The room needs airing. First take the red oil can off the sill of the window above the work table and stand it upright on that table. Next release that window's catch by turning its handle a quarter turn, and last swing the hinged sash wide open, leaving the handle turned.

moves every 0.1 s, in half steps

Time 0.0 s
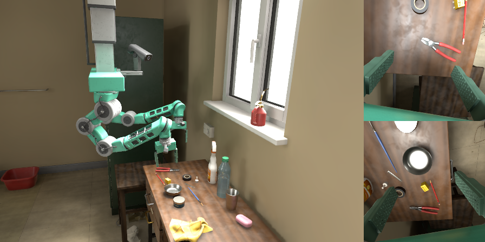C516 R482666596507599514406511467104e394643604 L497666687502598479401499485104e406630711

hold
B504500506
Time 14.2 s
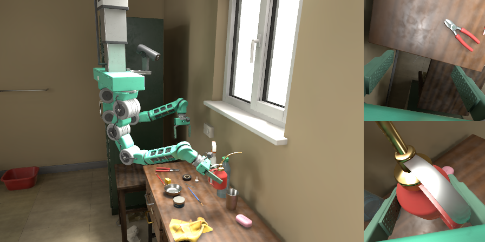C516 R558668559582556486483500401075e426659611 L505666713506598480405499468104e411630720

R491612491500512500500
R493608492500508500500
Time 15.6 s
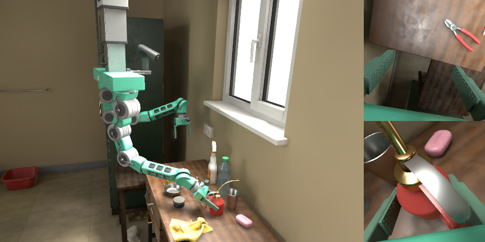C516 R556708557581556480476500403075e422663613 L505666713506598480405499468104e411630720

hold
hold
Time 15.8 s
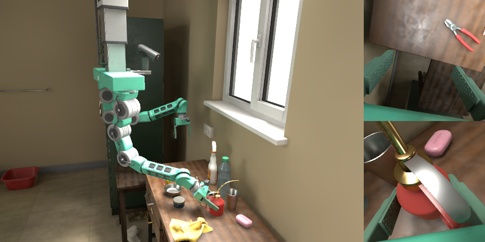C516 R556708557580556480476500403075e422663613 L505666713506598480405499468104e411630720

hold
hold
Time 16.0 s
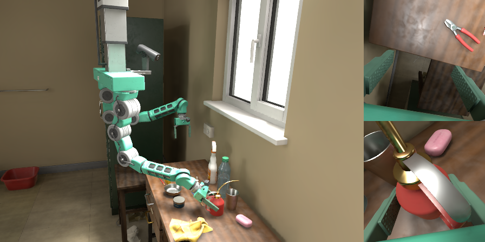C516 R556708557580556480476500403081e422663613 L505666713506598480405499468104e411630720

hold
hold
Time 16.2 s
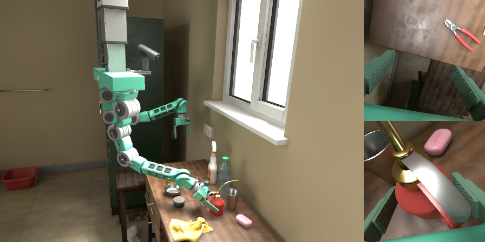C516 R556708557581556480476500403097e422663613 L505666713506598480405499468104e411630720

hold
R492492503
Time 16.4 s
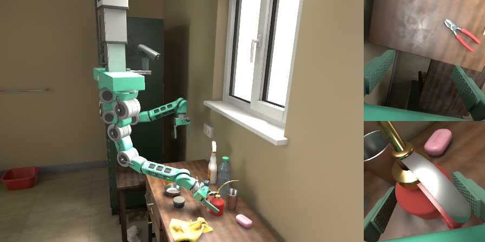C516 R556708557581556480476500403097e422663613 L505666713506598480405499468104e411630720

R478480506
R463468509
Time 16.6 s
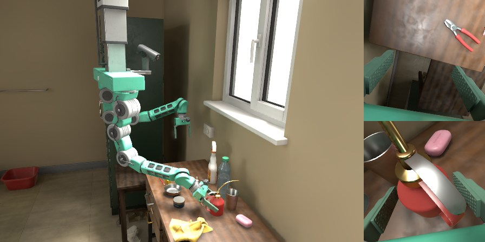C516 R554706557581556480476500403097e420663614 L505666713506598480405499468104e411630720

R451460512
R449448516500498500500e454494526
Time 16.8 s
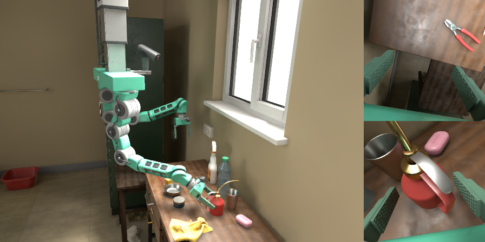C516 R549702559581556480476500403097e415662616 L505666713506598480405499468104e411630720

R451440520e458494525
R464432523500496502500
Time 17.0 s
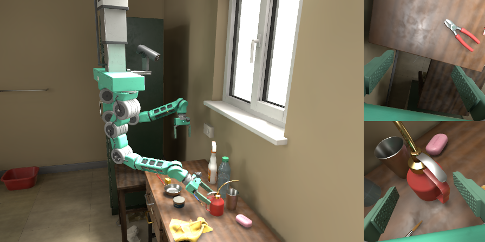C516 R545698560581556480476500403097e410661619 L505666713506598480405499468104e411630720

R476416528500492502500
R488406533500490502500
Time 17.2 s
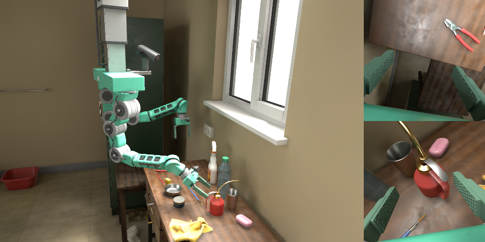C516 R541690563581556482478500402097e408660621 L505666713506598480405499468104e411630720

R499398536500488502500
R505396540500488504500
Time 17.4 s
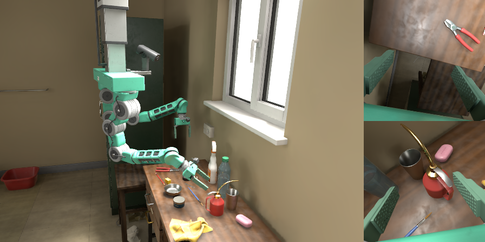C516 R540678567581557485482500402097e407659621 L505666713506598480405499468104e411630720

R507396540502486504500
R507394540502486504500
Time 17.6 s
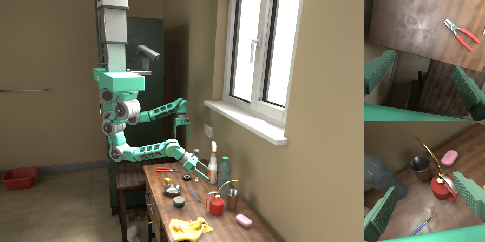C516 R541667571581558489487500401097e409658619 L505666713506598480405499468104e411630720

R507394540500486504500
R511394541500488504500
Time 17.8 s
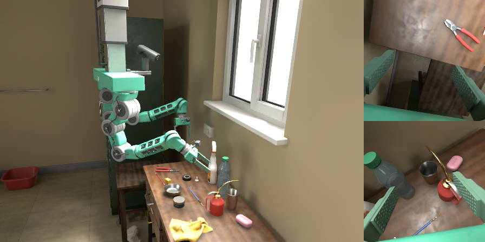C516 R541656575580559493492500400097e413657617 L505666713506598480405499468104e411630720

R517398543500488504500
R521400544500488502500
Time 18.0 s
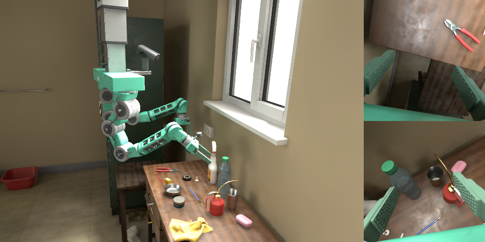C516 R543645580580560496496500400097e418655615 L505666713506598480405499468104e411630720

R525400544500488502500e572480470
R529402544500488504500e582476470
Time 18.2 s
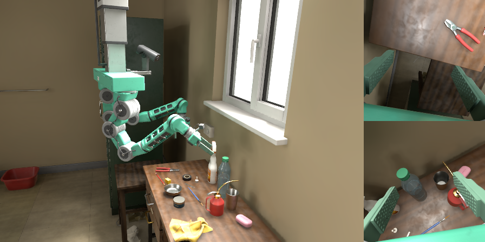C516 R545637583580561499499500400097e425653612 L505666713506598480405499468104e411630720

R535404543500488504500
R538406545500488504500
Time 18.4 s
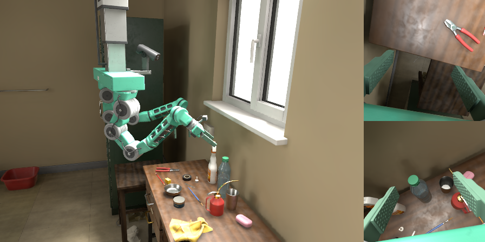C516 R548627588579562502503500400097e434650609 L505666713506598480405499468104e411630720

R538406547500488502500
R540406547500488502500
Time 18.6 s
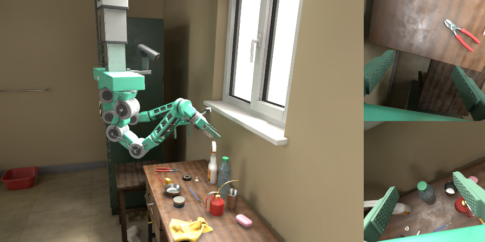C516 R553615594578563506508500400097e443645607 L505666713506598480405499468104e411630720

R544410547500488502500
R548408547500490502500
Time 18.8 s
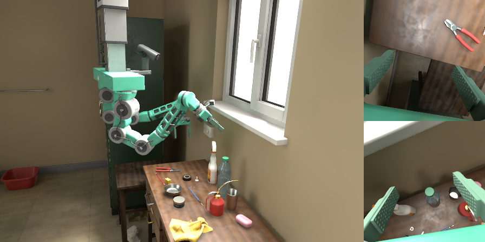C516 R558605599577563510513500401097e451638606 L505666713506598480405499468104e411630720

R548410547500490502500
R548412547500490502500
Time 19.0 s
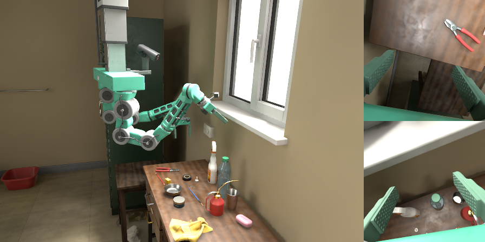C516 R563596604576564512516500401097e459631606 L505666713506598480405499468104e411630720

R550414546500490502500
R552414548500490502500
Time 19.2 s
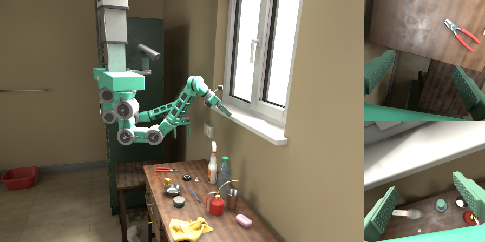C516 R568587609574565515520500402097e466622606 L505666713506598480405499468104e411630720

R552416546498490502500
R550420544498490500500
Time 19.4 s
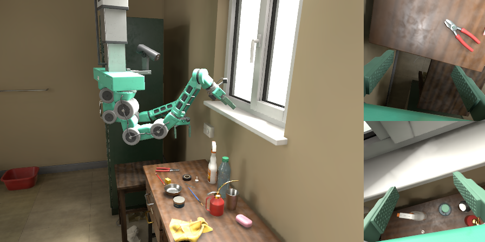C516 R573578613573566518524500403097e472613608 L505666713506598480405499468104e411630720

R547428541500492500500
R541442533500494500500
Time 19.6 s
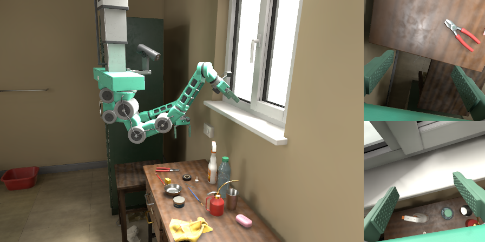C516 R578570618572567520527500404097e477604609 L505666713506598480405499468104e411630720

R532452526500494500500
R521468518500496500500
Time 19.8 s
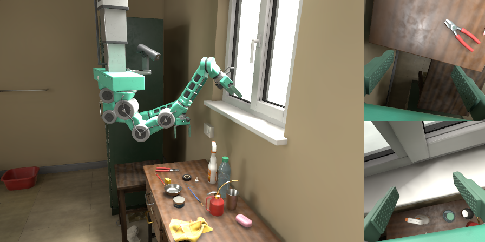C516 R582565621571567521529500404097e481598610 L505666713506598480405499468104e411630720

hold
R504498502
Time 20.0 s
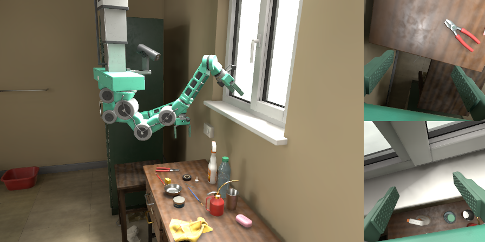C516 R583563622571567522529500404097e482596610 L505666713506598480405499468104e411630720

hold
hold
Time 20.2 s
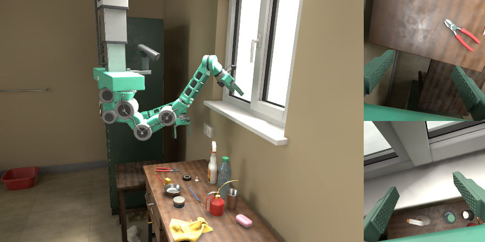C516 R583563622571567522529500404097e482596610 L505666713506598480405499468104e411630720

hold
hold
R500498500 L500498500
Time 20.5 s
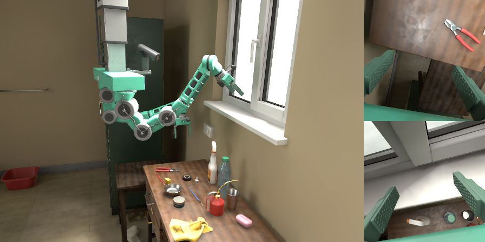C516 R583563622571567522529500404097e482596610 L505666713506598480405499468104e411630720

R500492500e506496500 L500492500e500492500
R500482500e506486500 L500482500e500482500
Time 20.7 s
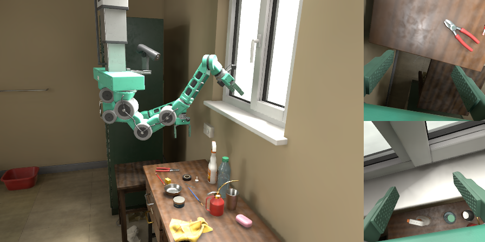C516 R583562622571567522529500404097e482596610 L505665713506598480405499468104e411629720

R500472500e502474500 L500472500e500472500
R500464500e500464500 L500462500e500464500
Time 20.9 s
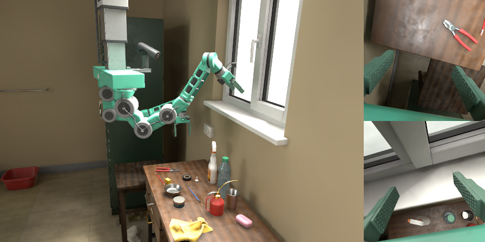C516 R583559622571567522529500404097e482593610 L505662713506598480405499468104e411627720

R500456500e502456500 L500454500e502458500
R500448500e502450500 L500448500e502454500
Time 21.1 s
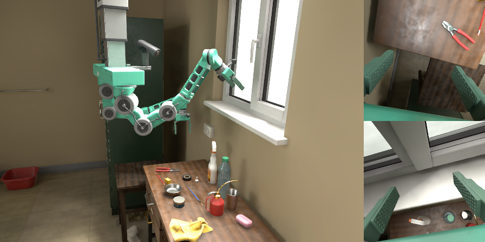C516 R583555622571567522529500404097e483589610 L505657713506598480405499468104e411622720

R500450500e500452500 L500450500e502454500
R500454500e500454500 L500454500e500454500
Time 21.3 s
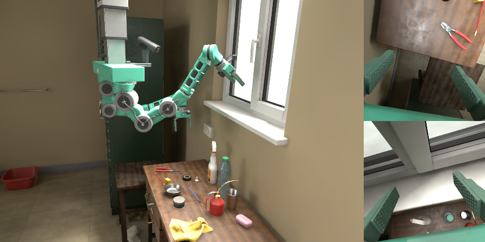C516 R583549622571567522529500404097e483583610 L505652713506598480405499468104e411617720

R500454500e500454500 L500456500e500454500
R500452500e500454500 L500454500e500454500
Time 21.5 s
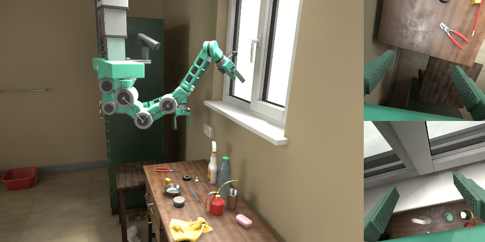C516 R583543622571567522529500404097e483579610 L505646713506598480405499468104e411612720

R500454500e500456500 L500454500e500454500
R500456500e500456500 L500456500e500454500
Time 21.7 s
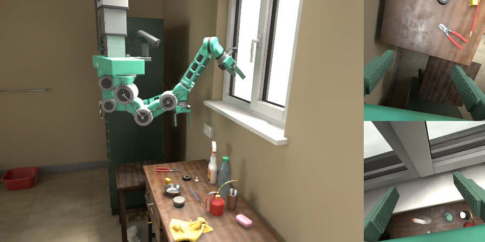C516 R583539622571567522529500404097e483574610 L505642713506598480405499468104e411608720

R500454500e500454500 L500454500e500454500
R500458500e498456500 L500456500e500456500
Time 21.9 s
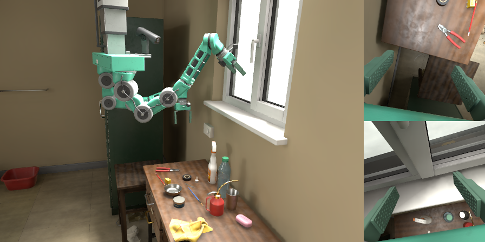C516 R583533622571567522529500404097e483569610 L505636713506598480405499468104e411603720

R500456500e500456500 L500456500e500456500
R500456500e500456500 L500456500e500456500
